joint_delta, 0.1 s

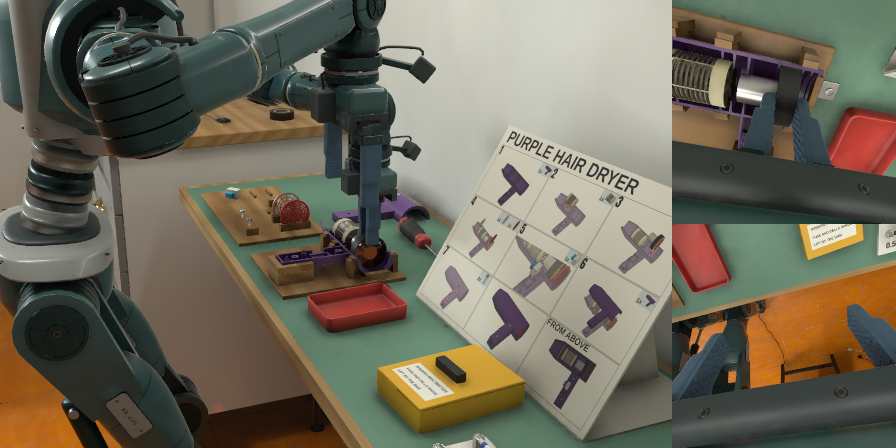R joints 90 96 -74 130 -80 102 -146, 287 -390 256, 0 0 -100, 0 -100 0, 110. L joints 68 -4 -84 72 67 -90 76, 433 -94 64, 0 0 -100, 3 -100 0, 17. Torso joints 425. Base. Camera -47 -1270 543, 32 88 -34, 94 -34 0

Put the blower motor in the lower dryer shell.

L499500499499499501500510 B500500500
